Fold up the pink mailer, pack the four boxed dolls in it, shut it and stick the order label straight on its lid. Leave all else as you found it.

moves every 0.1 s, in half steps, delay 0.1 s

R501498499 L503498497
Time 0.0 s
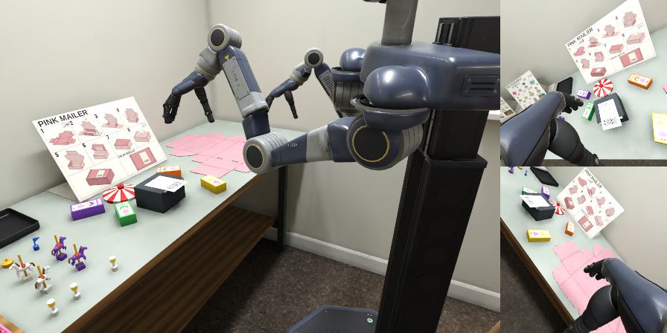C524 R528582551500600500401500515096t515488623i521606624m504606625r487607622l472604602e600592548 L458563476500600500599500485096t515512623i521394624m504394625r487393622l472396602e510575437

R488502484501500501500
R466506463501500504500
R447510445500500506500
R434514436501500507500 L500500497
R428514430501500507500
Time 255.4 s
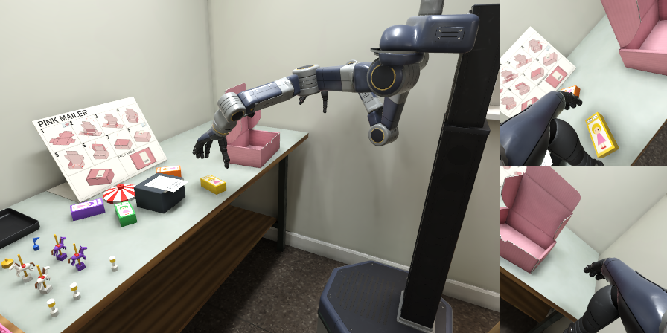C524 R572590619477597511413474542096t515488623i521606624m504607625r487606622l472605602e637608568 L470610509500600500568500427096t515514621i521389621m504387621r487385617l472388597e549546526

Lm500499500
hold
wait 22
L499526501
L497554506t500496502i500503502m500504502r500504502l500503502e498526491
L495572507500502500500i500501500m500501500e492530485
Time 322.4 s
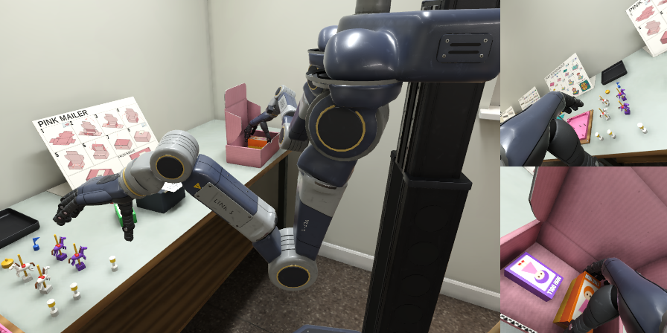C524 R508622594500600500408500540096t515487623i521602625m504603626r488602622l472595607e537592513 L427589382467594506593534484096t515512623i521396625m504394625r487393622l472396602e519606376

Rt500499500i500504498l500507496
Rt500501500i500501499l499505497
hold
Rl499504498
Ri500504498
Ri501505498
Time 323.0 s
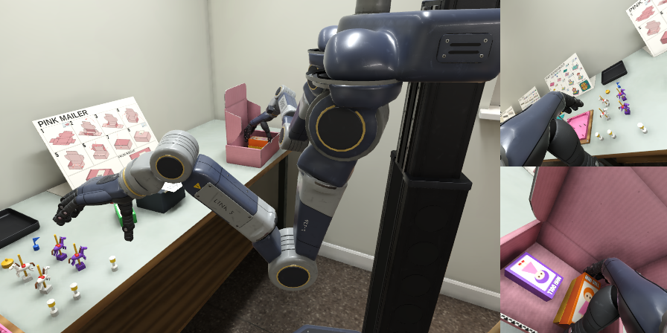C524 R508622594499600500408499540096t515487623i521603625m504606625r488606622l472602604e537592513 L427589382467594506593534484096t515512623i521396625m504394625r487393622l472396602e519606375

Ri501506498
hold
Ri500503499
Ri500499500
R503496497
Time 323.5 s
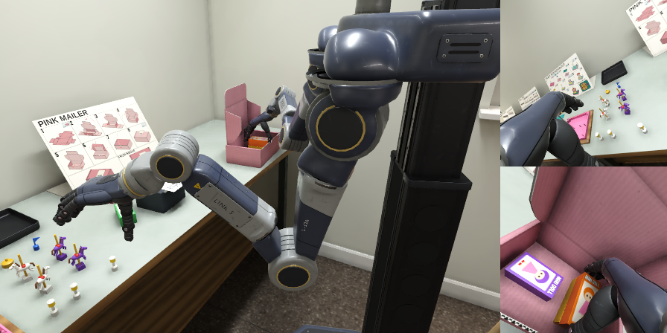C524 R508622594500600500408500540096t515487623i522608624m504606625r488606622l472604602e538592513 L427589382467594506593534484096t515512623i521396625m504394625r487393622l472396602e519606376

hold
hold
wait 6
R503470497
R506438495
R509410495
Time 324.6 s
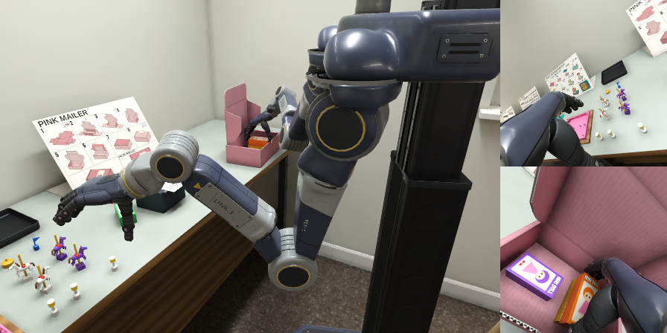C524 R509620594500600500408500540096t515488623i521606624m504606625r488606622l472604602e537591514 L427589382467594506593534484096t515512623i521396625m504394625r487393622l472396602e519606375

R512394495
R513382494
R515382487500500503500
R522408459502498514500
R532442425506496530500
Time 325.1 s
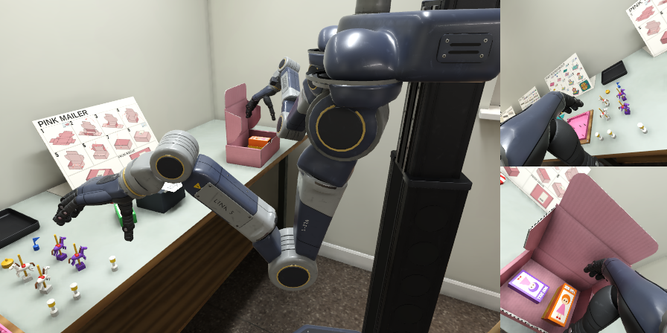C524 R512591592499600501409498540096t515488623i521606624m504606625r488606622l472604602e536583522 L427589382467594506593534484096t515512623i521396625m504394625r487393622l472396602e519606376

R536474403508496541500
R532494392509494543500e520568424
R519502385508494541500e541576406
R501504377508494539500e553574386
R477504374507492531500e540560377
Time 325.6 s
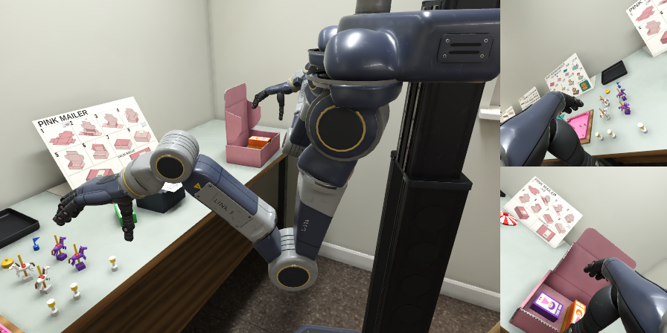C524 R517583567465593509414464535096t515488623i522606624m504606625r488606622l472604602e541598506 L427589382467594506593534484096t515512623i521396625m504394625r487393622l472396602e519606375

R457498379506492524500e525544377
R440486392505492520500
R426472410505492517500
R414452441505492512500
R405434467504492507500
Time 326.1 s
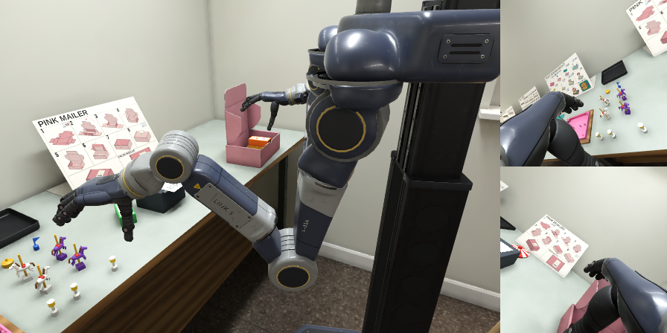C524 R503580537445583512422444526096t515488623i522606624m504606625r488606622l472604602e548608476 L427589381467594506593534484096t515512623i521396625m504394625r487393622l472396602e519606376

R403428483503494506500
R403426486503494506500
R403424486505494506500
R404424487505494506500
R408428489504494504500
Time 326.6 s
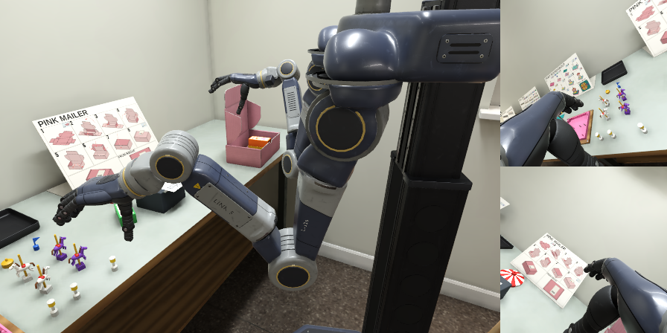C524 R476561531440579511423439519096t515488623i522606624m504606625r488606622l472604602e537604490 L427589382467594506593534484096t515512623i521396625m504394625r487393622l472396602e519606376

R414434489504496504500
R428444490504496504500
R444454492504496504500
R469472496
hold
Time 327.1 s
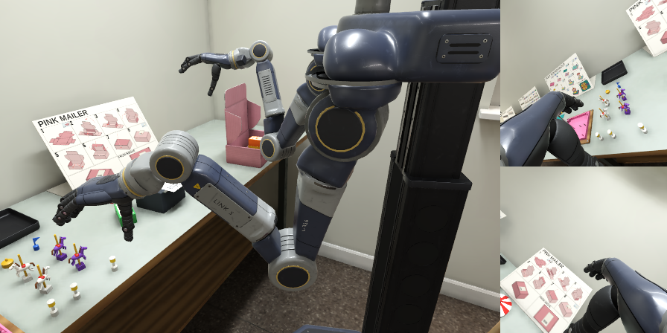C524 R454544529437577511424436513096t515488623i522606624m504606625r488606622l472604602e522593501 L427589382467594506593534484096t515512623i521396625m504394625r487393622l472396602e519606376

hold
hold
hold
hold
R501500499
R503500500
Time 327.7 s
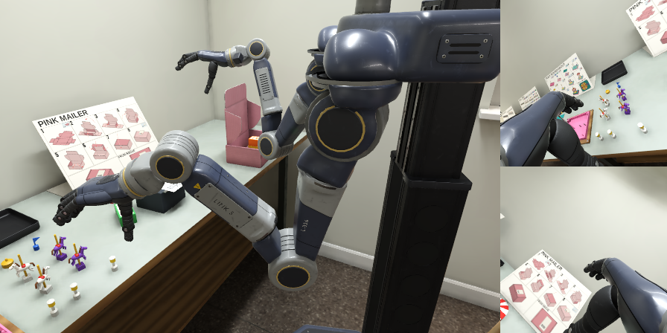C524 R453543529437577511425436513096t515488623i522606624m504606625r488606622l472604602e521593501 L427589382467594506593534484096t515512623i521396625m504394625r487393622l472396602e519606376

hold
hold
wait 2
B500499498
B500493491
B500483479
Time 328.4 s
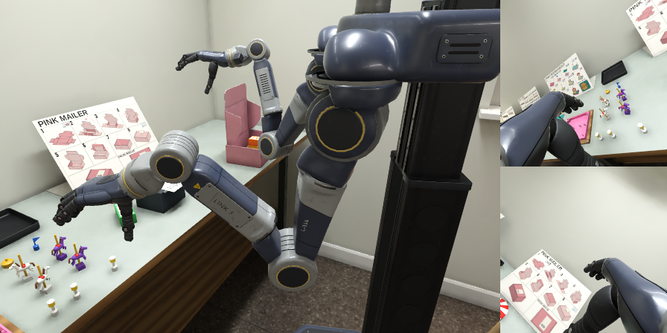C524 R453544529437577511425436513096t515488623i522606624m504606625r488606622l472604602e521593501 L427589382467594506593534484096t515512623i521396625m504394625r487393622l472396602e519606376

B499473466
B498465454
B498457444
R506500503499500501500 B498451436
B497447431
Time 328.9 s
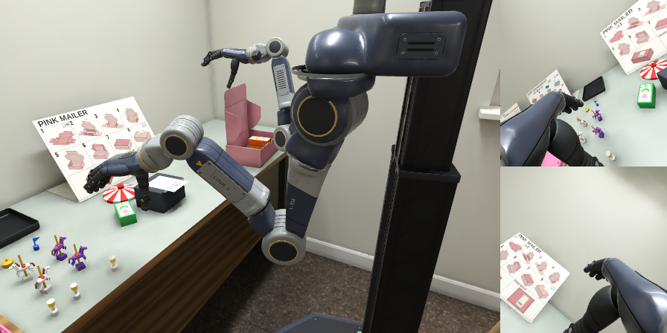C524 R474544559439577520427436524096t515488623i522606624m504606625r488606622l472604602e538593522 L427589417468594511589534471096t515512623i521396625m504394625r487393622l472396602e518606398

B496444427
B496442425
B496443425
B496445428
B497449433
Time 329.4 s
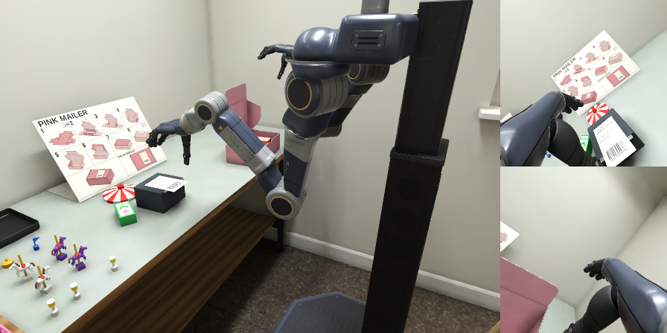C524 R528544608447577536437436543096t515488623i522606624m504606625r488606622l472604602e578593554 L443589484472594519578534447096t515512623i521396625m504394625r487393622l472396602e525606441

B498454441
R496496493 B498461450
B498470460
B499479471
B500488484
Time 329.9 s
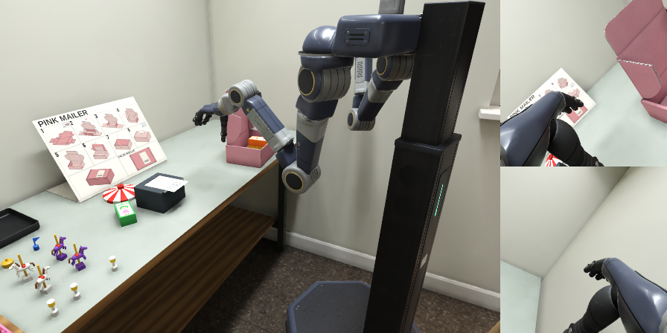C524 R577544634455576546448436556096t515488623i522606624m504606625r488606622l472604602e614593570 L468588531476594524565534432096t515512623i521396625m504394625r487393622l472396602e538606471

hold
hold
hold
hold
hold
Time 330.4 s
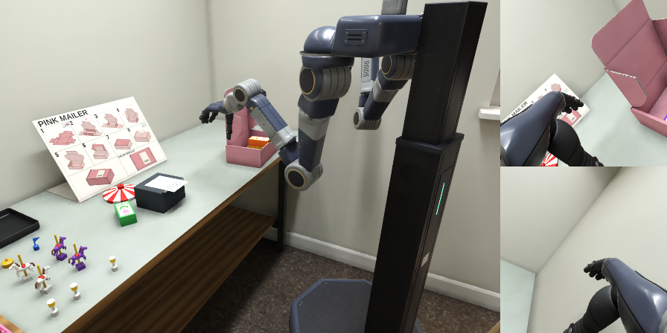C524 R582543636457576548449436557096t515488623i522606624m504606625r488606622l472604602e619593572 L471589536477594525563534430096t515512623i521396625m504394625r487393622l472396602e540606475

hold
hold
hold
hold
hold
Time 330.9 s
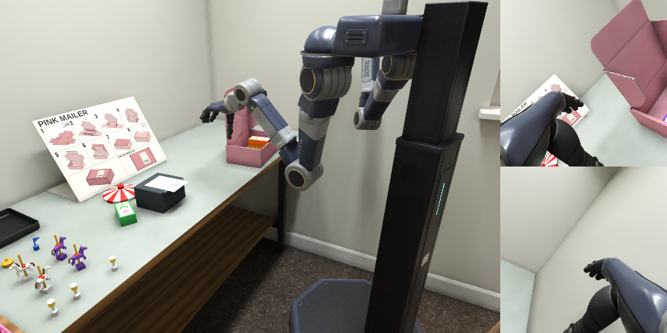C524 R583544636457576548449436557096t515488623i522606624m504606625r488606622l472604602e619593572 L472589536477594525563534430096t515512623i521396625m504394625r487393622l472396602e541606475

hold
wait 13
L481506474499502499500t500498501i500501500m500502500r500502500l500501501
L457512447497504497500t500500501i500498499m500499500r500499500l500499500
L437518425496506496500t500502499i500496498m500498499r500498499l500498498
L426522413494506497500t500503498i500493497m500496498r500496498l500497498
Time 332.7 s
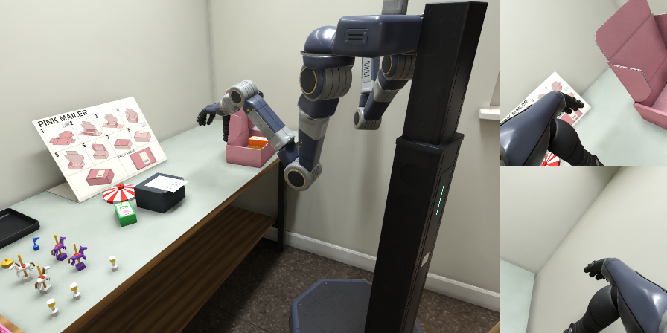C524 R583544636457576548449436557096t515488623i522606624m504606625r488606622l472604602e619593572 L467590531479595524562532429096t515512623i521399626m504395625r487394622l472396603e539606474

L419526406494506497500t500502499m500497499l500498498
L418526401494508497500l499496498
L418526401493508495500t500501499i501494497m500498499r500498499l499498498
L418526401493506495500t501500500i501495498m500501500r500500501l499497498
L417526400493506495500t500503499i501492497m500498499r500498499l500496497
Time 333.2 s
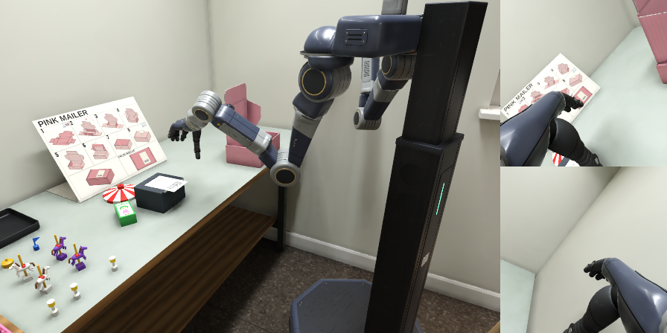C524 R583544636457576548449436557096t515488623i522606624m504606625r488606622l472604602e619593572 L445597506484597520558526423096t515515621i521396625m504390624r487390620l473395602e525603477

L418526401493508495500t500500501i500496498m500501500r500501500l499496498
L418524401494508497500t500503498i500493496m500497498r500497498l500496497
L418524401494506497500t500500499i500499499m500499500r501500500l499497498e418452469
L422524406493506495500t500504497i500496497m500496498r500497498l499496497
L427522415492506497500t500501499i500500499m500499500r500499500l499498499
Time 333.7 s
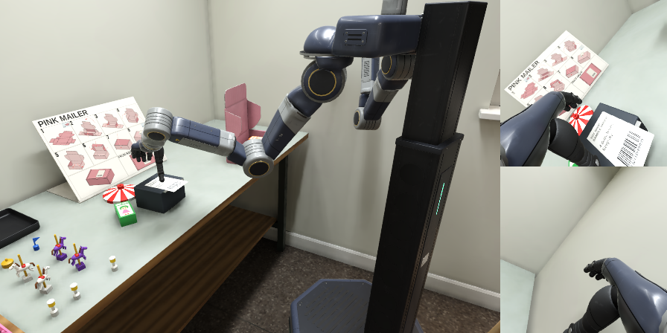C524 R583544636457576548449436557096t515488623i522606624m504606625r488606622l472604602e619593572 L422605479490598516553519418096t515517621i521388621m504388622r487388619l472392600e502592472

L437520425493504498500t500503498i500498499m500498499r500497498l500497498
L452514441496504498500i500498499m500499499r500498499
L475508466
Lm500499499
hold
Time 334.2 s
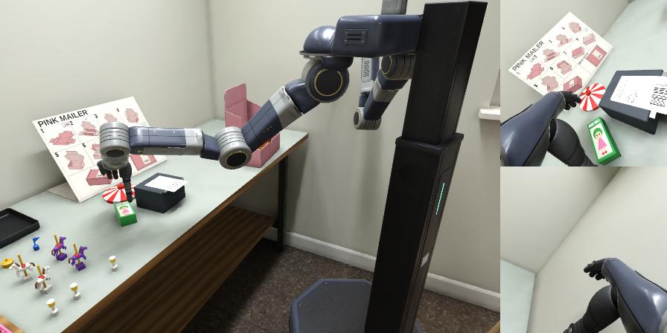C524 R583543636457576548449436557096t515488623i522606624m504606625r488606622l472604602e619593572 L407610461494599513550514414096t515520619i521386619m504386621r487385617l472388597e488580460

hold
hold
L501498499
L500512500
L497538506
